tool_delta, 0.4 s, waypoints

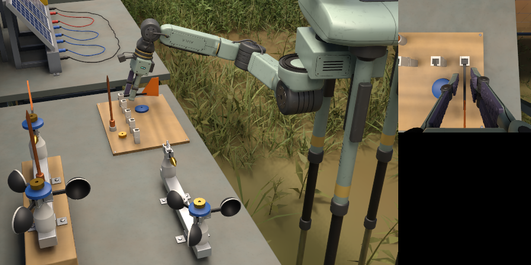R -251 815 1661, -33 94 -11, -30 0 95, 24. Base. Camera 859, 0 51 86, 100 1 0

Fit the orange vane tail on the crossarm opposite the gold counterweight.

R500500500500500500476 B500500500
